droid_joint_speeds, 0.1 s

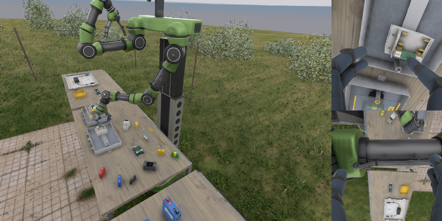R joints 5 79 132 3 108 -3, 241 -242 1634, 0 0 -100, 100 0 0, 126, tips 0 -75 146, 12 74 147, -12 74 147. L joints -53 21 69 -35 -69 -118, 463 -186 983, 0 0 -100, 100 5 0, 61, tips 0 40 146, 12 -39 147, -12 -38 146. Torso joints 836. Base. Camera 814 943 1800, -58 -62 -54, -75 66 4

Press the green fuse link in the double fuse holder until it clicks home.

[-0.01, 0.01, 0.01, 0.00, -0.01, 0.00, 0.00, 0.000, 0.000, 0.000, 0.000, 0.000, 0.000, 0.000, 0.000, 0.000, 0.00, -0.01, 0.02, 0.00, -0.01, 0.00, 0.51, 0.000, 0.000, 0.000, 0.000, 0.000, 0.000, 0.000, 0.000, 0.000, 0.000, 0.000, 0.000, 0.00]
